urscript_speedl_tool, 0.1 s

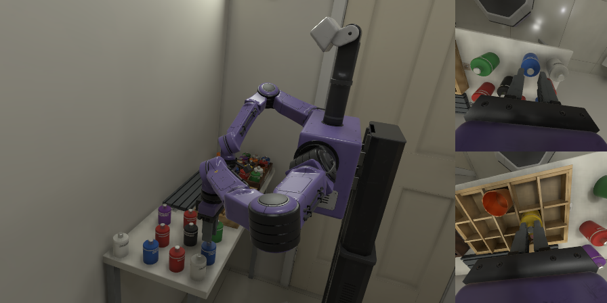R 44 599 1103, 0 100 0, -33 0 -94, 15. L -3 581 803, 0 100 0, -34 0 -94, 30. Base. Camera 677, 3 36 93, 100 -9 0

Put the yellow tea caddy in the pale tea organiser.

speedl(in_tool([0.002, 0.002, 0.005, 0.00, 0.00, 0.00]), a=5) # right
rq_move(174) # right
speedl(in_tool([0.002, -0.008, 0.121, 0.00, 0.00, 0.00]), a=5) # left
rq_move(175) # left
set_base([0.000, 0.000, 0.00])
